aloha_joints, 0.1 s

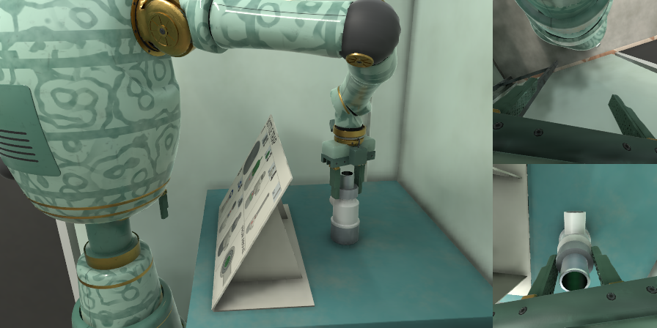R joints 19 88 -50 112 -125 69 -45, 293 -465 126, 0 0 -100, 80 -60 0, 50. L joints -18 -1 -31 112 28 -115 67, 202 78 -4, 0 -1 -100, 0 100 -1, 110. Torso joints 452. Base. Camera -561 -718 537, 80 48 -36, 50 -86 -4
[-0.308, -0.012, -0.549, 1.946, 0.481, -2.012, 1.173, 1.00, 0.328, 1.540, -0.879, 1.950, -2.181, 1.212, -0.784, 0.45, 0.452, 0.000, 0.000, 0.000]

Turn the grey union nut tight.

[-0.305, -0.016, -0.549, 1.945, 0.480, -2.017, 1.175, 1.00, 0.310, 1.515, -0.871, 1.928, -2.198, 1.217, -0.332, 0.36, 0.452, 0.000, 0.000, 0.000]
